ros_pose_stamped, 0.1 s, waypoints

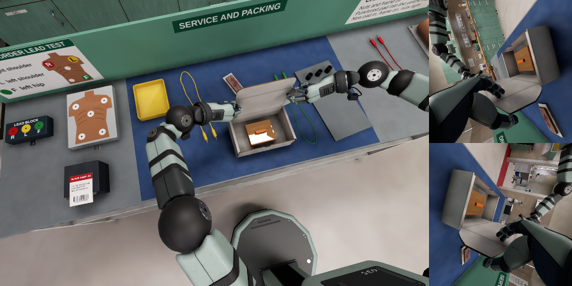R 645 -79 171, 66 37 -65, -48 88 0, 48, tips 13 9 105, 19 69 105, 5 69 105, -8 34 55. L 647 159 173, 67 -37 -64, 48 88 0, 48, tips 13 -9 105, 20 -69 106, 5 -70 105, -8 -34 56. Base. Camera 350 261 779, 29 -5 -95, -24 -97 -2
right_pose: {position: {x: 0.6453, y: -0.0789, z: 0.1710}, orientation: {x: -0.226, y: 0.880, z: 0.106, w: 0.404}}
right_gripper: {position: 0.0476}
right_thumb: {thumb_x: 0.0125, thumb_y: 0.0091, thumb_z: 0.1045}
right_index: {index_x: 0.0194, index_y: 0.0691, index_z: 0.1053}
right_middle: {middle_x: 0.0051, middle_y: 0.0694, middle_z: 0.1052}
right_ring: {ring_x: -0.0084, ring_y: 0.0340, ring_z: 0.0551}
left_pose: {position: {x: 0.6470, y: 0.1590, z: 0.1730}, orientation: {x: 0.225, y: 0.878, z: -0.107, w: 0.409}}
left_gripper: {position: 0.0476}
left_thumb: {thumb_x: 0.0127, thumb_y: -0.0093, thumb_z: 0.1046}
left_index: {index_x: 0.0196, index_y: -0.0692, index_z: 0.1055}
left_middle: {middle_x: 0.0054, middle_y: -0.0698, middle_z: 0.1052}
left_ring: {ring_x: -0.0084, ring_y: -0.0338, ring_z: 0.0558}
base: {forward: 0.0000, left: 0.0000, turn_left: 0.000}

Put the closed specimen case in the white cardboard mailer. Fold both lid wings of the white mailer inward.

right_pose: {position: {x: 0.6354, y: -0.0759, z: 0.1708}, orientation: {x: -0.076, y: 0.906, z: 0.033, w: 0.415}}
right_gripper: {position: 0.0471}
right_thumb: {thumb_x: 0.0126, thumb_y: 0.0092, thumb_z: 0.1045}
right_index: {index_x: 0.0194, index_y: 0.0693, index_z: 0.1053}
right_middle: {middle_x: 0.0050, middle_y: 0.0695, middle_z: 0.1052}
right_ring: {ring_x: -0.0083, ring_y: 0.0338, ring_z: 0.0547}
left_pose: {position: {x: 0.6359, y: 0.1568, z: 0.1725}, orientation: {x: 0.069, y: 0.903, z: -0.035, w: 0.422}}
left_gripper: {position: 0.0478}
left_thumb: {thumb_x: 0.0129, thumb_y: -0.0084, thumb_z: 0.1046}
left_index: {index_x: 0.0195, index_y: -0.0694, index_z: 0.1055}
left_ring: {ring_x: -0.0084, ring_y: -0.0344, ring_z: 0.0558}
base: {forward: -0.0002, left: 0.0001, turn_left: 0.000}
